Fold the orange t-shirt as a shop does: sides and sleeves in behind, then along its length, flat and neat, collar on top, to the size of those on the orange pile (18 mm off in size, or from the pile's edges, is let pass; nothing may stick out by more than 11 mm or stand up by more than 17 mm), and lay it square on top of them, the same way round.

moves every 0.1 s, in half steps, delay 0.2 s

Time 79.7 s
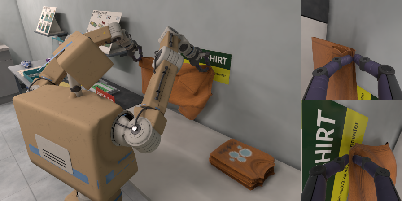C526 R567596538563563545464575445000t500491645i500507645e512562455 L478596598535566567537425555000t500510644i500494643e407558522

hold
hold
hold
hold
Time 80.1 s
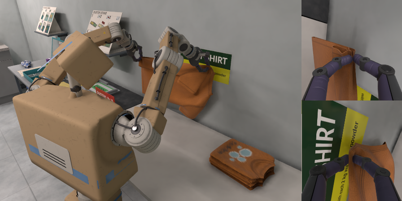C526 R567596538563563545464575445000t500491645i500507645e511562455 L478596598535566567537425555000t500510644i500494643e407558522

hold
hold
hold
hold
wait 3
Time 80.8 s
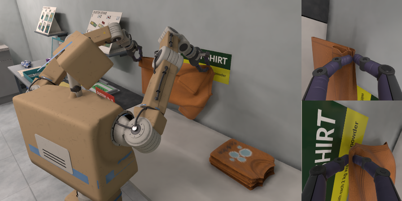C526 R567596538563563545464575445000t500491645i500507645e511562455 L478596598535566567537425555000t500510644i500494643e407558522

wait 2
R496510493499500503500 L497510495498500501500
R495524491498500504500 L496522493
R496532489497500502500 L493530492497500502500
R495534487497500502500 L492532491495500503500
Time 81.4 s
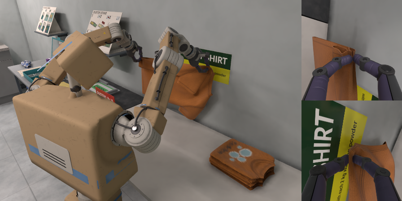C526 R567597538563564545463575445000t500491645i500507645e512562454 L478598597534567566537426555000t500510644i500494643e407558522

R492536486495500503500 L490536487495500503500
R492538482493500504500 L488538484495500503500
R487538478495500503500 L485538479495500503500
R481538472496500505500 L482538473493500504500
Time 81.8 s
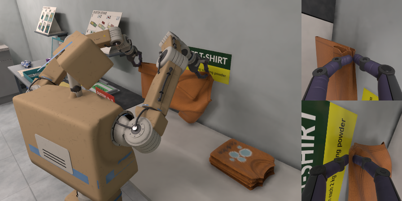C526 R566605536562566542462572442000t500491645i500507645e515562453 L477605596533569564538428558000t500510644i500494643e405560525

R477538465494500506500 L478538466493500504500
R474538460492500507500t500513494i500482490 L475540461493500504500
R471540454491500505500t500515493i500478488 L470540457492500507500
R470542453491500505500t500518491i500474485 L468540454491500505500
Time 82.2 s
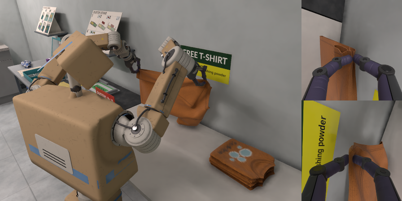C526 R562614531560570540460569440000t500491645i500507645e520562450 L473614590531572561540431561000t500510644i500494643e401560527

R469542451492500507500t500521489i500471482 L467540452491500505500
R469542451492500507500t500523486i500467478e514496487 L467542452491500505500
R468542454491500505500t500525485i500464475e504492491 L468542454492500507500
R471542454491502505500e504498495 L469544455491500505500
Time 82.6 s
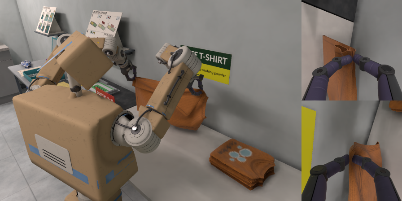C526 R556623521557574536458564436000t500491645i500507645e526561445 L467623581529577558542436564000t500510644i500494643e395560530

R473542458492502507500e508506498 L473542458491502505500
R474542460492500507500e503502498 L472542461491500505500
R474540460491500505500e497498499 L472540461492500507500
R472538461491500505500t500523487i500467479e501502502 L474540460494500506500
